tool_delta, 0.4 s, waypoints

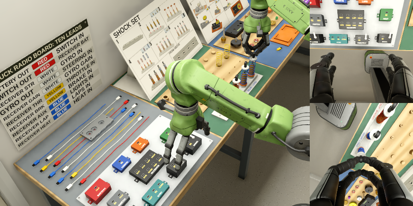R 309 778 1078, 0 100 0, -100 0 9, 1, tips 18 -9 145, 18 8 146, -18 4 145, -18 -5 145. L 28 758 616, 0 100 0, 61 0 79, 126, tips 18 74 147, 18 -74 147, -18 -74 147, -18 74 147. Base. Camera 910, -6 69 72, 100 8 0

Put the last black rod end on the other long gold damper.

R508485501500500612499t500520489i500470481m500473482r500528482 L500500500 B500500500
